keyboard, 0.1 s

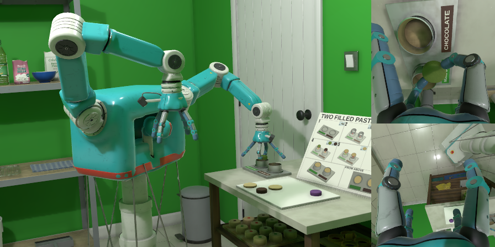R -45 228 1327, 0 100 0, 54 0 84, 126, tips 0 -73 123, 72 0 123, 0 72 123, -72 0 123. L 321 466 2003, 0 100 0, -45 0 -89, 36, tips 0 26 111, 94 0 111, 0 -23 111, -94 0 111. Base. Camera 531, -1 14 99, 100 5 0

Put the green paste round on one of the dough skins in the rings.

L> d1 f1 w14 x2
